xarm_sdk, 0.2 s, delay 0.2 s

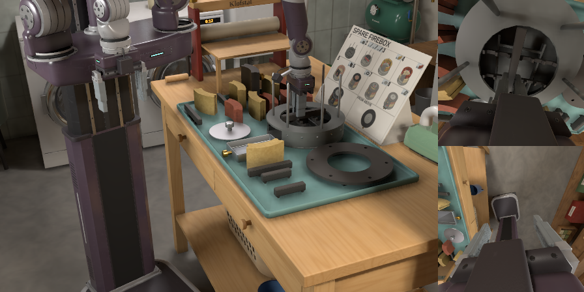R 327 -125 304, 0 0 -100, 0 -100 0, 94. L 268 502 81, 0 0 -100, 96 -27 0, 15. Base. Camera 1486 -644 792, -74 50 -45, 58 81 -4
right.set_servo_cartesian([327.0, -124.7, 303.5, 179.9, 0.1, 0.0])
right.set_gripper_position(850)
left.set_servo_cartesian([267.9, 501.7, 80.6, -179.8, 0.2, 74.6])
left.set_gripper_position(134)
base.move(0.0, 0.0, 0.0)

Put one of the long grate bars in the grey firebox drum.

right.set_servo_cartesian([326.7, -124.9, 303.5, 179.9, 0.2, 0.0])
left.set_servo_cartesian([267.9, 501.3, 78.5, -180.0, 0.2, 74.5])
left.set_gripper_position(269)
